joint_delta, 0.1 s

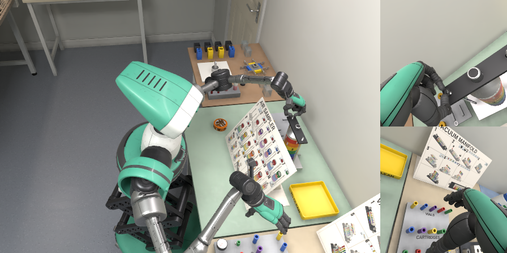R joints 87 60 -46 122 -110 101 -129, 475 -214 248, 0 0 -100, 100 0 0, 96, tips 15 -12 123, 21 106 124, 4 106 125, -13 107 122, -28 104 102. L joints 80 64 -46 103 59 -94 46, 557 352 211, -1 0 -100, -95 -32 1, 2, tips 17 -34 107, 18 -58 108, 7 -44 67, -10 -41 60, -21 -40 54. Torso joints 216. Base. Camera 336 -745 1188, -16 67 -72, 97 25 2

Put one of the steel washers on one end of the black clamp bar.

L491503499504498508503498t500497499i500503499m500500500r500500500l500500500
